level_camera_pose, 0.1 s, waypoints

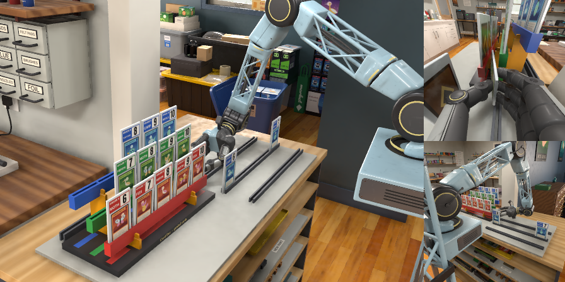R 4 657 1298, -41 31 -86, -90 0 43, 0, tips 0 -12 175, 30 11 178, 0 11 178, -30 11 178. Base. Camera 743, 2 40 92, 100 -5 0
R501664575459531414410500543000t500500500i500500500m500500500r500500500 B500500500

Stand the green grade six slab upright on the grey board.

R505662584459530414410500543000t500529483i500484493m500486494r500484493 B501500500
